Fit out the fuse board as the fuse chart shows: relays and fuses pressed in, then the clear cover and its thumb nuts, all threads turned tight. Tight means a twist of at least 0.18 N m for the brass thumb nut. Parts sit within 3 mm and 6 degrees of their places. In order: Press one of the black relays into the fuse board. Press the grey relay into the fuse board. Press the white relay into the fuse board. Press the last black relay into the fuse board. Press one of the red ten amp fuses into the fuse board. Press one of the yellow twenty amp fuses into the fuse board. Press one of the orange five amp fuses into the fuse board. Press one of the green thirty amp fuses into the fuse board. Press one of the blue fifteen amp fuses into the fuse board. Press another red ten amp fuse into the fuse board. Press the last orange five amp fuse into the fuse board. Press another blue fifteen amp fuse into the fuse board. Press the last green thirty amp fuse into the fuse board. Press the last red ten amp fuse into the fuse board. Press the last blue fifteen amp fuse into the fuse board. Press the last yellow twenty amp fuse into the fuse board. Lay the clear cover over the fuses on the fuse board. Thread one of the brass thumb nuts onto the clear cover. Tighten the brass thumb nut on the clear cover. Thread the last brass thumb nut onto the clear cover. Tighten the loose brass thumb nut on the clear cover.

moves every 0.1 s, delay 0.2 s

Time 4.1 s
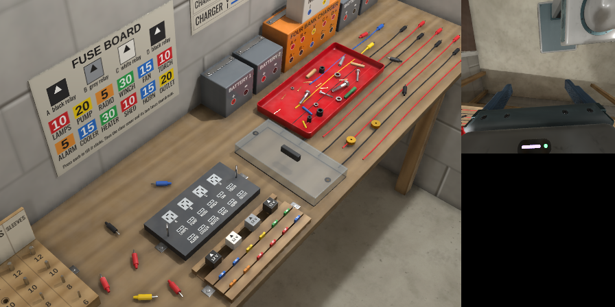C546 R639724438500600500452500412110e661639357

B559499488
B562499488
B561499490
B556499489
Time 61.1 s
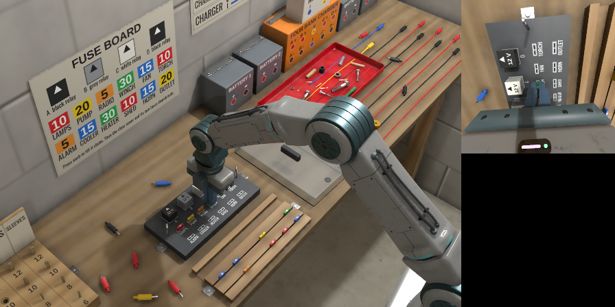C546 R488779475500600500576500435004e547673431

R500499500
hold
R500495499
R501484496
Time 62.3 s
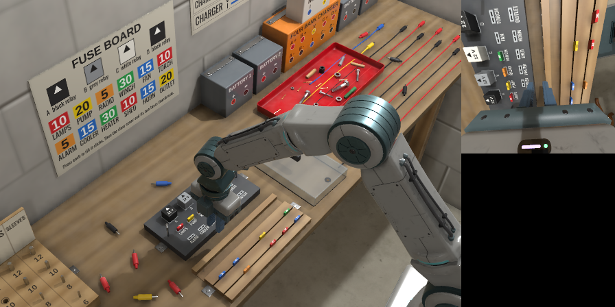C546 R492772448500600500576500435018e553660417

R507505453
R505508464
R503508478
R501506491
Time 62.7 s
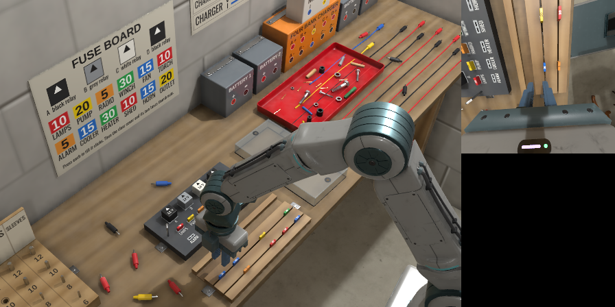C546 R496773427500600500576500435018e557655406

hold
R500501500
hold
hold
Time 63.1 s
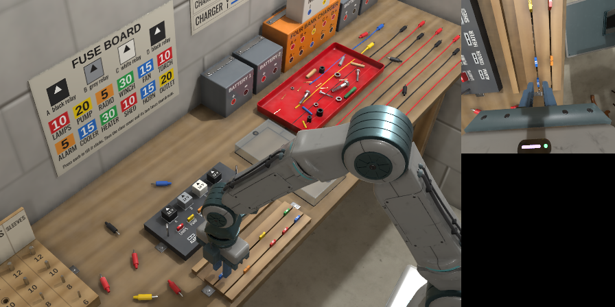C546 R497776423500600500576500435018e556655404

hold
R500507500
R499513500e491505500
R499512501e492505499
R500508500
hold
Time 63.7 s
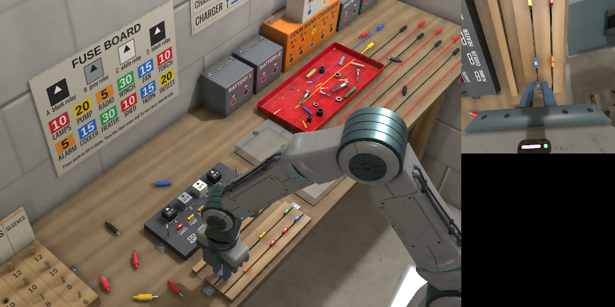C546 R496779423500600500576500435018e554656405

R500501500
hold
hold
R500500501500500500482
hold
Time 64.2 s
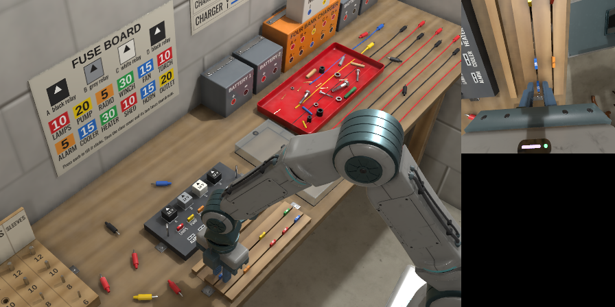C546 R496780423500600500576500435018e553657404

R500500500
hold
R500495501
R500485504
R500480515
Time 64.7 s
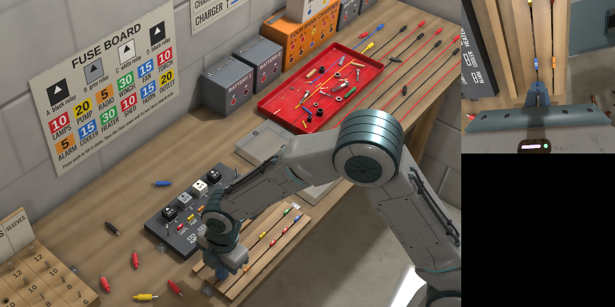C546 R496781423500600500576500435004e553657404

R500482532
R499487545
R499492550
R499496551
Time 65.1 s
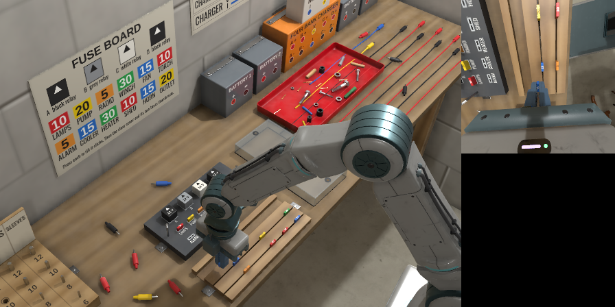C546 R496774430500600500576500435004e556655406

R499498551
R499500551
R499501551
R499502551
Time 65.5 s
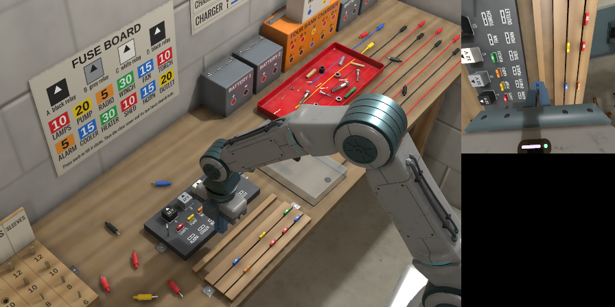C546 R495771451500600500576500435004e555659416

R500503551
R500506544
R499509532
R499509519
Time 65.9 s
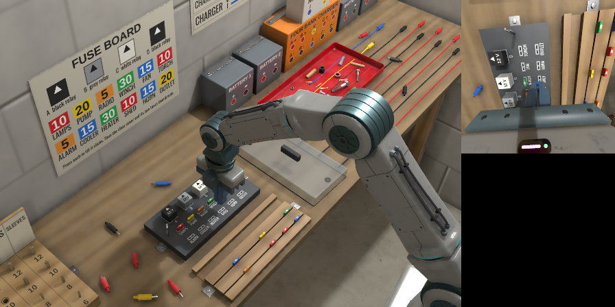C546 R494772473500600500576499435004e553666428

R500507508
R500505502
hold
hold
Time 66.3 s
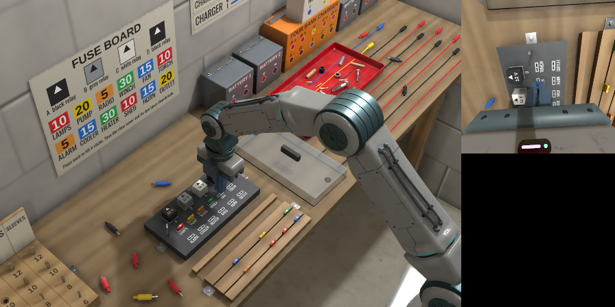C546 R494776482500600500576500435004e551671434

hold
R500501499
R500503499
R500507499
R500510500
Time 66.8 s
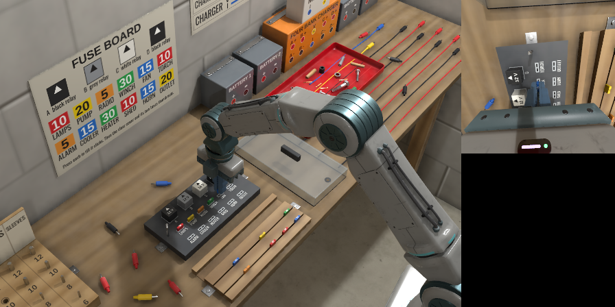C546 R494776482500600500576500435004e551671434

R500512501
R500515501
R500514500500500500500
hold
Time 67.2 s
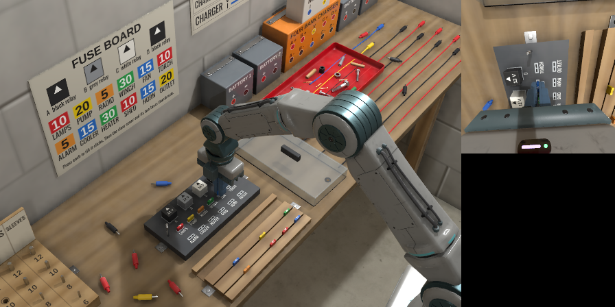C546 R494778482500600500576500435004e550672434

hold
R500504500
R500500500
R500499500
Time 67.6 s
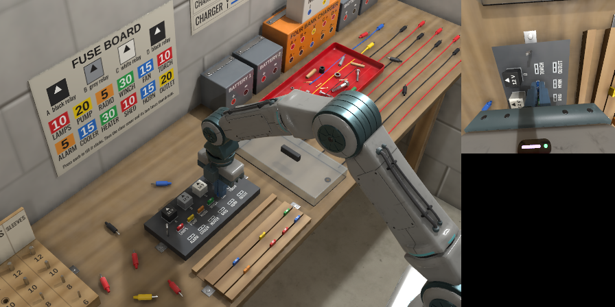C546 R494779482500600500576501435004e550672435

hold
hold
R500499500500500500514
hold
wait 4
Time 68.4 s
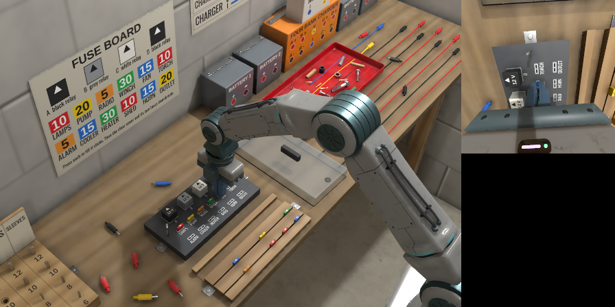C546 R494779482500600500576500435004e551672434

R501495499e499496495
R502486497
R509484488
R522491475
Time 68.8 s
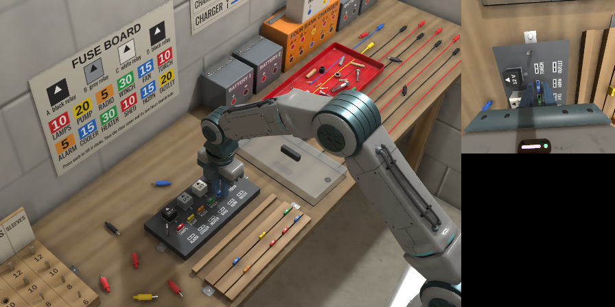C546 R494778482500600500576500435018e550672434

R530497465
R532499461
R532500461
R532500461
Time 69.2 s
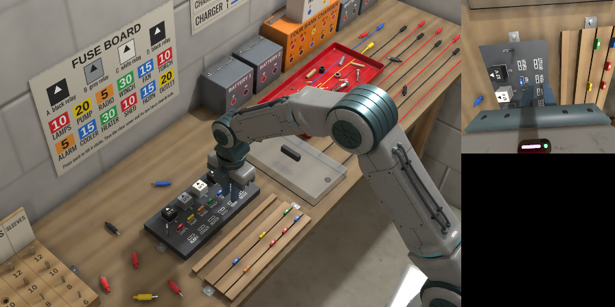C546 R502774473500600500576500435018e556663427

R532500462
R532501462
R528502466
R522502474
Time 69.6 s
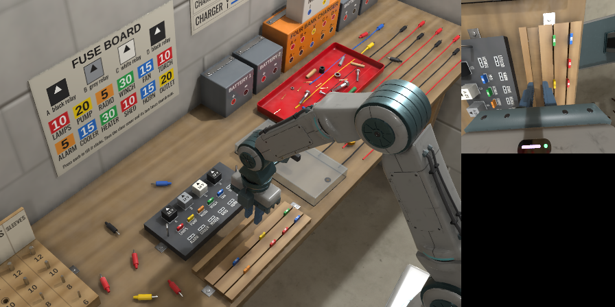C546 R516774457500600500576500435018e565653418

R514503484
R506504493
hold
hold
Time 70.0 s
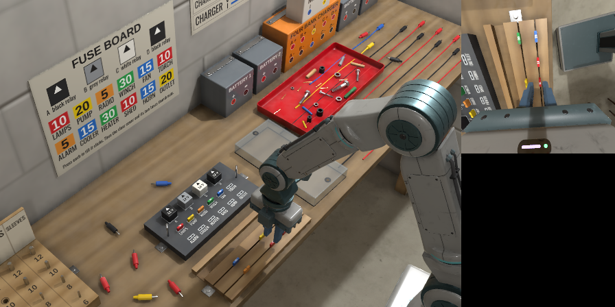C546 R526775445500600500576500435018e571648412

hold
hold
R499507500
R499513500
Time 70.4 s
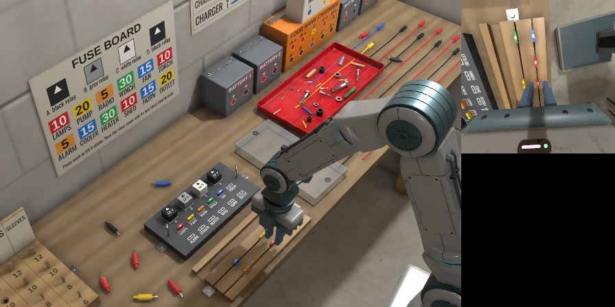C546 R526776445500600500576500435018e571648413

R500513500
R500508500
R500503500
R500501500
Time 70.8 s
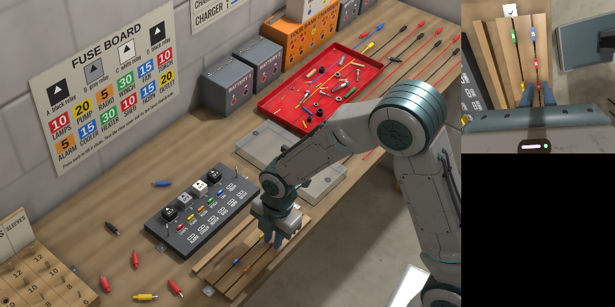C546 R526780445500600500576500435018e569650414

hold
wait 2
R500500500500500500482
hold
hold
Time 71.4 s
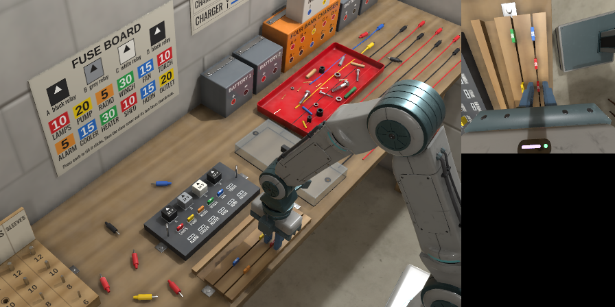C546 R526780445500600500576500435018e568650415

hold
R500498501
R499489502
R497480506
R489480520
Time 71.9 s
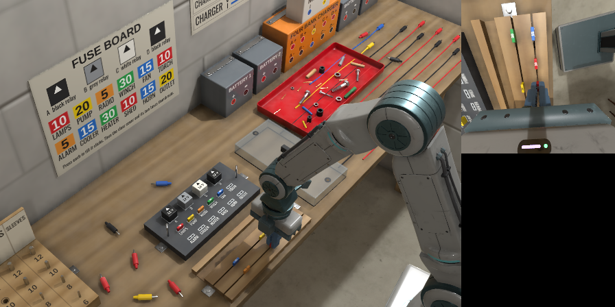C546 R526780445500600500576500435004e568650415

R480488535
R475495545
R474498546e480519522
R474500546
